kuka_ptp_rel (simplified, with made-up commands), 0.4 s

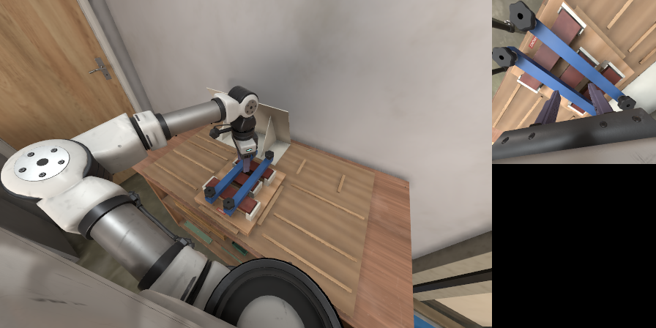R joints -84 109 83 117 70 88 19, 630 165 173, 0 1 -100, 80 60 1, 53. Torso joints 618. Base. Camera 246 25 591, 66 22 -72, 32 -95 0

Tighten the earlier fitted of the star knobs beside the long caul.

PTP_REL {A1 -9.48, A2 -0.87, A3 -2.40, A4 5.21, A5 -0.39, A6 0.62, A7 -35.82}
SET_torso({t1 -2.3})
